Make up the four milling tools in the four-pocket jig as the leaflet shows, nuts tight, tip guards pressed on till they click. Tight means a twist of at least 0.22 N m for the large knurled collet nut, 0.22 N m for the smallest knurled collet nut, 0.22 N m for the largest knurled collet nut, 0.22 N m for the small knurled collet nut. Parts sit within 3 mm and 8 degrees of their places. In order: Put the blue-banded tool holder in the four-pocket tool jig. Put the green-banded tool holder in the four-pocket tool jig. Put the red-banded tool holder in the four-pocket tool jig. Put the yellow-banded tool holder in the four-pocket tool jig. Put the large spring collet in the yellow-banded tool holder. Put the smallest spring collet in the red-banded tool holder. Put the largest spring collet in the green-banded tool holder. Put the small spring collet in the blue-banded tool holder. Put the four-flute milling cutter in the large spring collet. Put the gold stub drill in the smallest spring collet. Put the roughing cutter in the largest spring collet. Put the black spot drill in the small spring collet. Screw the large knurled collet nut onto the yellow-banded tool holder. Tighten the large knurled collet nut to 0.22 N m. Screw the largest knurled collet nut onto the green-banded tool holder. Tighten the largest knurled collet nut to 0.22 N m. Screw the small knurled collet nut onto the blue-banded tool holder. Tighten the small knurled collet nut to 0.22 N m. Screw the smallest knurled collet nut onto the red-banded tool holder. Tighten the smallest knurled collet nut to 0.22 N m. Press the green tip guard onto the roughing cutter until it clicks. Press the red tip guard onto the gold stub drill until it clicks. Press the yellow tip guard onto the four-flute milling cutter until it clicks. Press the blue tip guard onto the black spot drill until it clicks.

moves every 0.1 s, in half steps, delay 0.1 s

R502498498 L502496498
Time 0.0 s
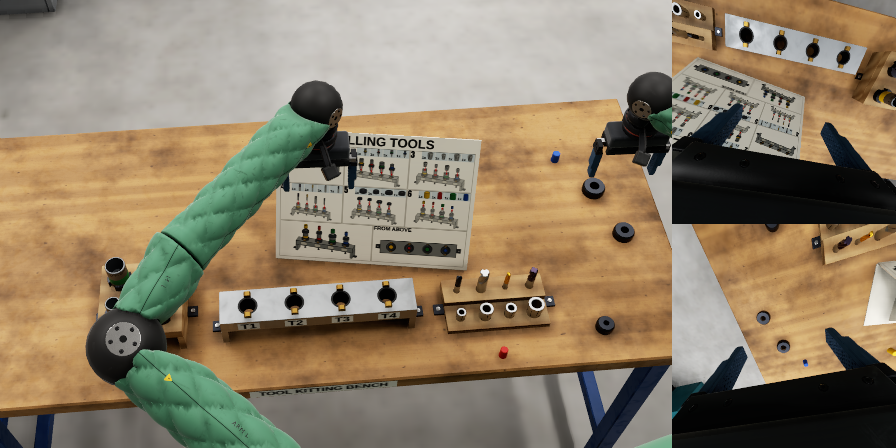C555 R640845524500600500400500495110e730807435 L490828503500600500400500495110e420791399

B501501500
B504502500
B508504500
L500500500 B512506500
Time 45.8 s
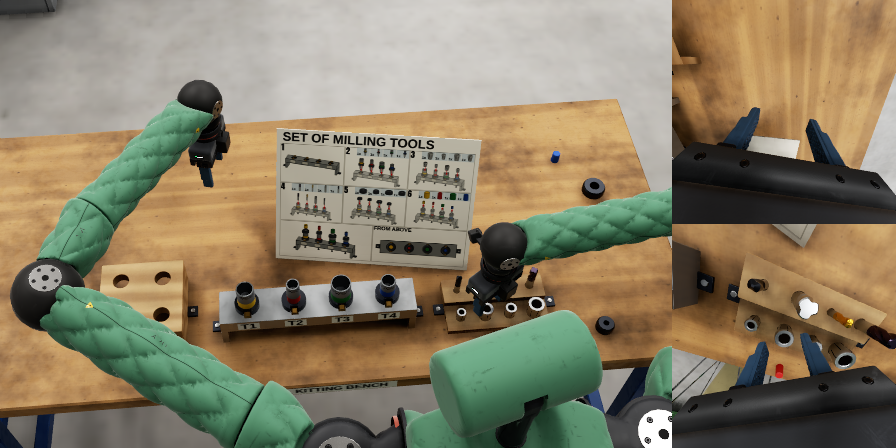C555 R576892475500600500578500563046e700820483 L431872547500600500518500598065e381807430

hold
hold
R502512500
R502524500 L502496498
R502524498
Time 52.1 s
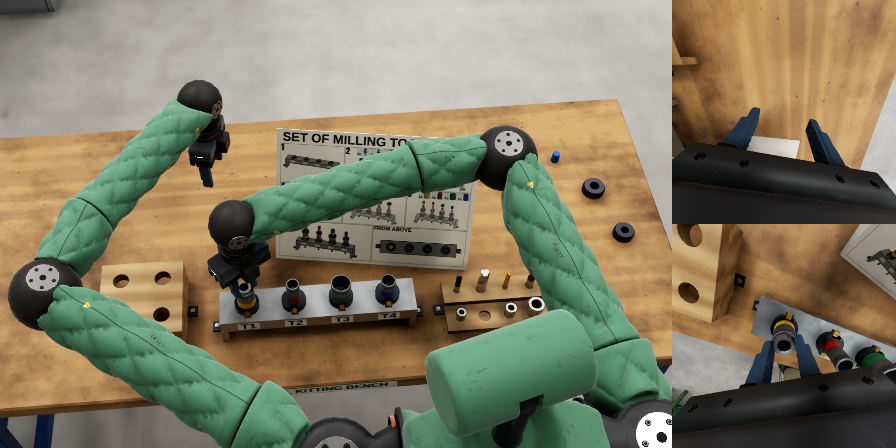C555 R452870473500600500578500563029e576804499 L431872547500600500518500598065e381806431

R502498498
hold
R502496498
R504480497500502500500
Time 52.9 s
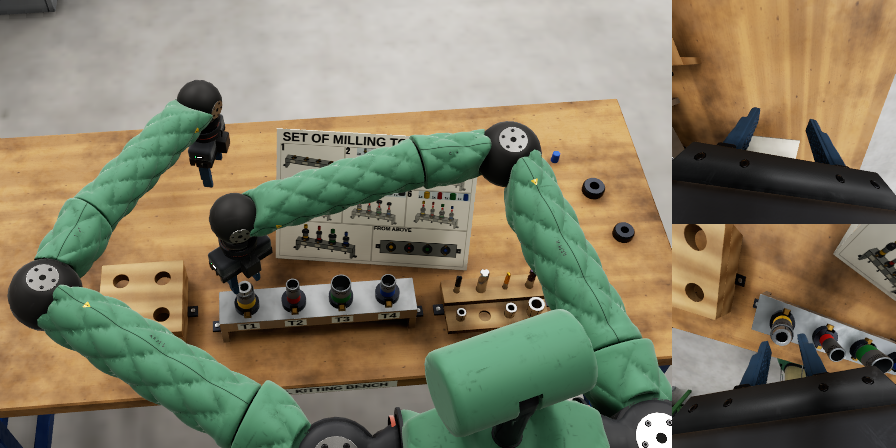C555 R455864472500600500580500560038e578801500 L431872547500600500518500598065e381806431

R600506481500512500500
R606520480500514500500
R608524480500514500500
R606524478500514498500
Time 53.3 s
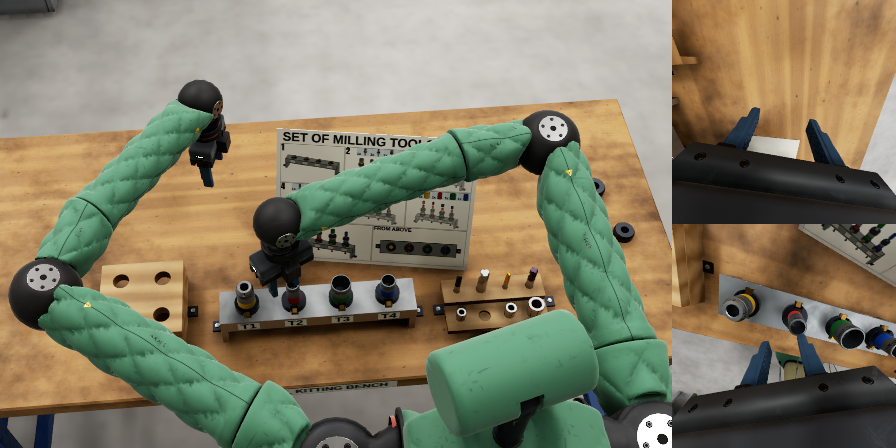C555 R476864469499600500585500553037e597799504 L431872547500600500518500598065e381806431

R608524478500514498500
R608524480498514500500
R609524482498514500500
R609524486500512498500
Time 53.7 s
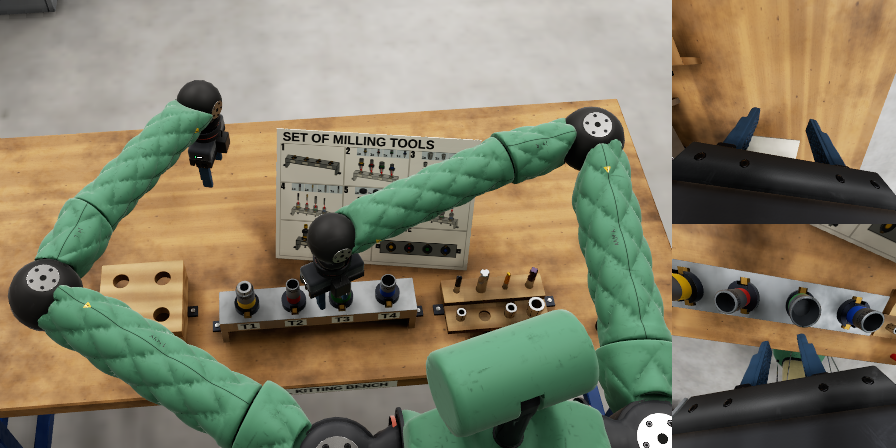C555 R499870465499600500590501544037e617800506 L431872547500600500518500598065e381806431

R608524490500512498500
R609526494500514498500
R608524498500514498500
R607524507500514500500e608516480
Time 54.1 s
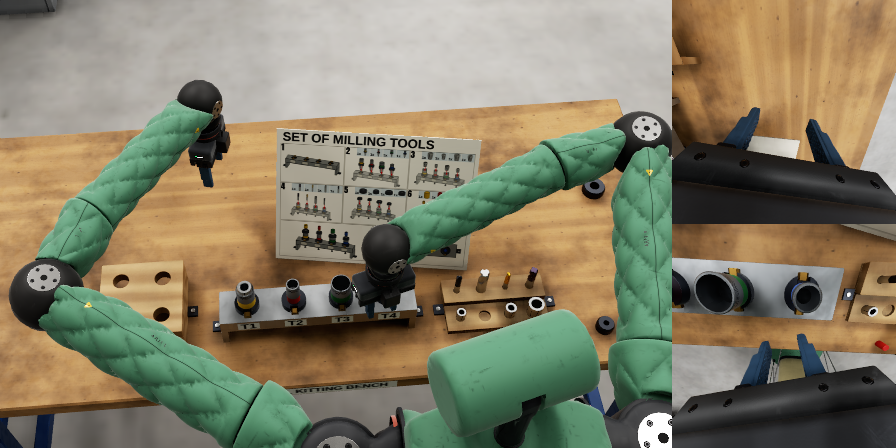C555 R523876463500600500594500534037e639803505 L431872547500600500518500598065e381806431

R605524515500514500500
R602524526500512498500
R600526536500512498500
R590532538500514500500
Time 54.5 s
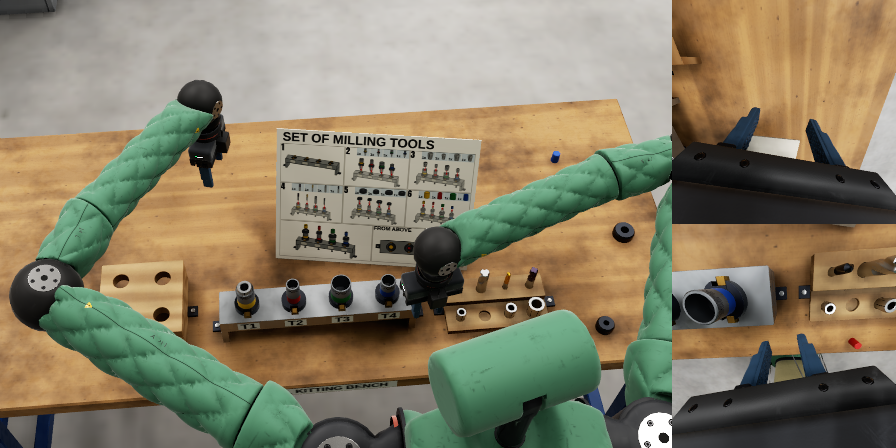C555 R545882467500600500597500524037e665806500 L431872547500600500518500598065e381807430

R575540533500512500500e583532466
R551542521500508498500e551528480
R527538511e521526492
R509524502
